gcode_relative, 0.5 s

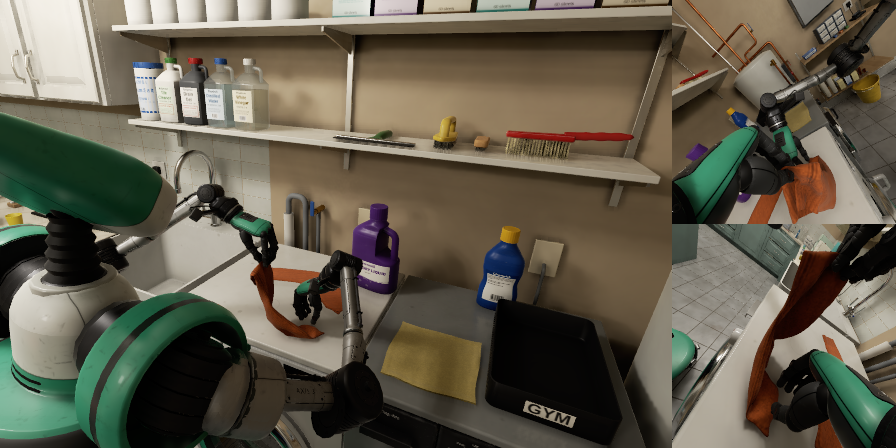R 529 -62 898, 0 1 -100, 7 100 1, 21, tips 15 29 125, 21 65 125, 4 65 125, -12 66 122, -28 68 109. L 480 45 1059, 7 -24 -97, -25 94 -25, 0, tips 15 -40 125, 22 -54 127, 5 -54 126, -13 -47 121, -28 -49 109. Base. Camera -155 -549 1510, 80 48 -37, 52 -85 3

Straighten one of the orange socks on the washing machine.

T1 G91 G1 X-0.8 Y-3.3 Z-13.3 A0.0 B0.0 C0.0 S21.7
T2 G91 G1 X0.0 Y0.0 Z0.0 A0.0 B0.0 C0.0 S0.5
